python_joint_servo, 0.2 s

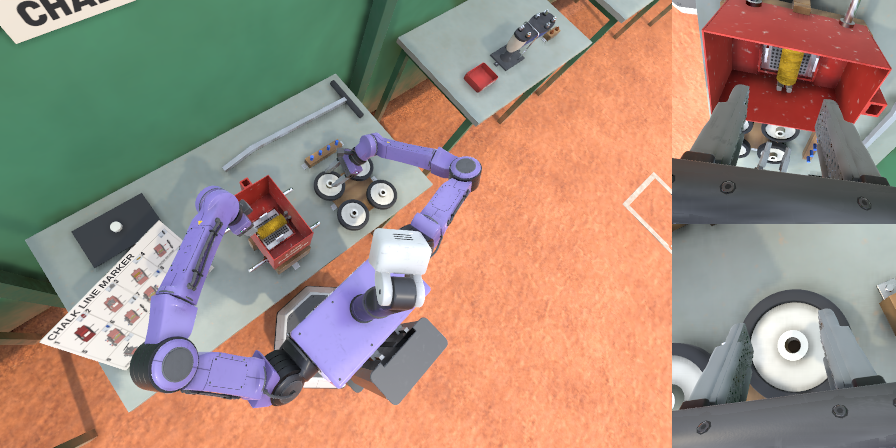R joints 156 83 0 107 116 56 -91, 450 -349 112, 20 58 -79, 94 -33 0, 54. L joints 143 30 55 104 -14 -81 -18, 441 53 352, -3 -24 -97, 100 -8 -1, 55. Torso joints 745. Base. Camera 128 198 1321, 13 -33 -93, -68 -71 15
right.servo_j([2.723, 1.449, -0.006, 1.859, 2.017, 0.970, -1.586])
right.gripper.move(0.054)
left.servo_j([2.491, 0.518, 0.961, 1.822, -0.252, -1.408, -0.321])
left.gripper.move(0.055)
torso.move(0.745)
base.move(0.000, 0.000, 0.000)

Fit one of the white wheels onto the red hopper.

right.servo_j([2.715, 1.466, -0.005, 1.846, 2.015, 0.963, -1.594])
left.servo_j([2.487, 0.514, 0.970, 1.823, -0.261, -1.385, -0.327])
